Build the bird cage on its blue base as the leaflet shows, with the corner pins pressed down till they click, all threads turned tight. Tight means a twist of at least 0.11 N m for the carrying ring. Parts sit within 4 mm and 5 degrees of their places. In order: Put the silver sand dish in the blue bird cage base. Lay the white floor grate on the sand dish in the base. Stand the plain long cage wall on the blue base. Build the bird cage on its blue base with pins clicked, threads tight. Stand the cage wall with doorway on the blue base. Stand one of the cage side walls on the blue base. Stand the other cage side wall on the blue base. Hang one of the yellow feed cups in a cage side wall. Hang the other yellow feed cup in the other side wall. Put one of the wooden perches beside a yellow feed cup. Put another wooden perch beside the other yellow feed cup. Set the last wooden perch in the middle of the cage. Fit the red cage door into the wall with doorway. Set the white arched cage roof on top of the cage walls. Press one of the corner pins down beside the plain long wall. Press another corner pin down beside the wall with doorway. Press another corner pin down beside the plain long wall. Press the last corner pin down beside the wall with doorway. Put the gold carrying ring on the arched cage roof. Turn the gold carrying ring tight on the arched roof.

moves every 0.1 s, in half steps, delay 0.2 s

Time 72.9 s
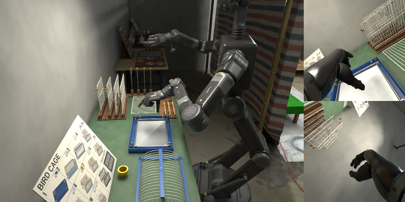C526 R488581646408526530467494406013t515532625i524560625m506561625r490540566l478539560e602596688 L491650537465594505594535502071t515512623i515396624m506456574r490460566l479461560e544621456

R539532539429528445500
R542524531434526449500e518496505
R543516523441524453500e514498503
R542510518446522458500e514496503
R540506513452520462500e514496503
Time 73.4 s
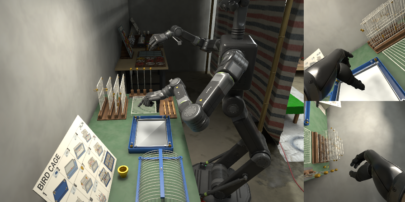C526 R497590654436575517441466427013t515532625i524560625m506561625r490540566l478539560e606594689 L491650537465594505594535502071t515512623i515396624m506456574r490460566l479461560e544621456

R536500507459518467500
R531498503464514471500
R527496502471512476500
R523496502477510481500
R517496500484508485500
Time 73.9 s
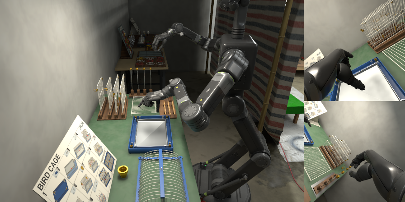C526 R508592656463593491420464453013t515532625i524560625m506561625r490540566l478539560e610593690 L491651537465594505594535502071t515512623i515396624m506456574r490460566l479461560e544620456

R511496500490504492500
R505496498495502496500
hold
hold
R501498498
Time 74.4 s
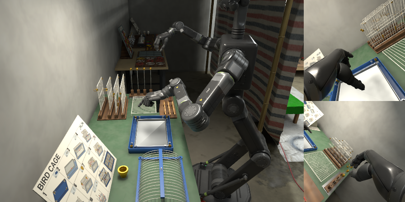C526 R510592656469594485415466459013t515532625i524560625m506561625r490540566l478539560e611592690 L491650537465594505594535502071t515512623i515396624m506456574r490460566l479461560e544620456

hold
hold
R500496496
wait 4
L498502523496516499500t500492501i500503501
L493504547493530495500t500487501i500509501
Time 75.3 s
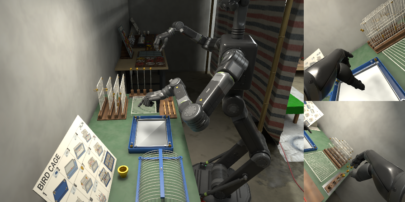C526 R510592656469594485415466459013t515532625i524560625m506561625r490540566l478539560e610592690 L491650537465594505594535502071t515512623i515396624m506456574r490460566l479461560e544620456

L490506560492540493500t500485500i500512501
L489506562492542493500t500488495i500509500
L490506560491542495500t500488488
L490504560493540495500t501489484i500506490
L490504560494540493500t500495491i500510485
